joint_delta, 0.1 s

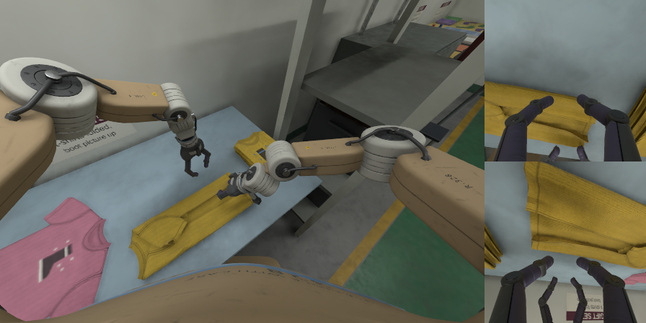R joints 73 6 -101 96 -43 -37 19, 388 62 86, 36 47 -81, -79 61 0, 36, tips 0 -27 146, 0 26 147. L joints 96 6 -129 63 -55 25 -66, 468 167 86, -5 -7 -100, 79 -61 0, 36, tips 0 27 146, 0 -26 147. Torso joints 557. Base. Head 0 52. Camera 95 1 619, 61 0 -79, 0 -100 0

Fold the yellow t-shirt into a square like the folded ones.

R500499500500499500501500t500501500i500500500 L500501501501500499500499t500499500i500500500 B488515439
